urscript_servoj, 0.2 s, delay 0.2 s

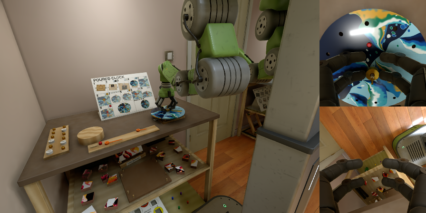R joints 37 -36 93 54 123 144 -64, 369 -416 925, 0 0 -100, -86 51 0, 30, tips 18 -23 131, 18 23 131, -18 23 131, -18 -23 131. L joints -17 -26 90 38 40 -120 139, 481 81 880, 7 -1 -100, -16 -99 -1, 21, tips 18 18 131, 18 -19 130, -18 -19 131, -18 19 131. Torso joints 712. Base. Camera -230 537 1211, 81 -47 -34, -51 -86 -5
servoj([0.6506, -0.6281, 1.6247, 0.9409, 2.1523, 2.5117, -1.1105]) # right
rq_move(195) # right
set_thumb([0.018, -0.023, 0.131]) # right
set_index([0.018, 0.023, 0.131]) # right
set_middle([-0.018, 0.023, 0.131]) # right
set_ring([-0.018, -0.023, 0.131]) # right
servoj([-0.2916, -0.4607, 1.5755, 0.6558, 0.7031, -2.1013, 2.4176]) # left
rq_move(212) # left
set_thumb([0.018, 0.018, 0.131]) # left
set_index([0.018, -0.019, 0.130]) # left
set_middle([-0.018, -0.019, 0.131]) # left
set_ring([-0.018, 0.019, 0.131]) # left
set_torso([0.712])
set_base([0.000, 0.000, 0.0000])

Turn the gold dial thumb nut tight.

set_index([0.018, 0.023, 0.130]) # right
set_middle([-0.018, 0.023, 0.130]) # right
set_ring([-0.018, -0.022, 0.131]) # right
rq_move(238) # left
set_thumb([0.018, 0.012, 0.127]) # left
set_index([0.018, -0.006, 0.124]) # left
set_middle([-0.018, -0.006, 0.125]) # left
set_ring([-0.018, 0.006, 0.124]) # left
set_base([0.000, 0.000, 0.0003])
